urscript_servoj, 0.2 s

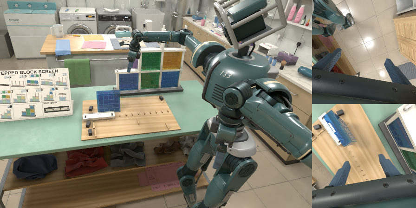R joints 39 94 -37 95 -91 81 22, 396 -557 294, 18 -6 -98, -32 -95 0, 72. L joints 124 89 -94 144 -65 106 -156, 238 302 373, 0 -1 -100, 57 82 -1, 110. Torso joints 480. Base. Camera 588 738 855, -24 -81 -53, -97 24 7
servoj([0.6749, 1.6350, -0.6522, 1.6608, -1.5932, 1.4097, 0.3804]) # right
rq_move(88) # right
servoj([2.1569, 1.5452, -1.6463, 2.5067, -1.1351, 1.8478, -2.7198]) # left
rq_move(0) # left
set_torso([0.480])
set_base([0.000, 0.000, 0.0000])

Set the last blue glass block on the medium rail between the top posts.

servoj([0.6996, 1.4344, -0.6195, 1.5573, -1.7359, 1.4583, 0.2774]) # right
servoj([2.1563, 1.5445, -1.6470, 2.5055, -1.1359, 1.8476, -2.7204]) # left
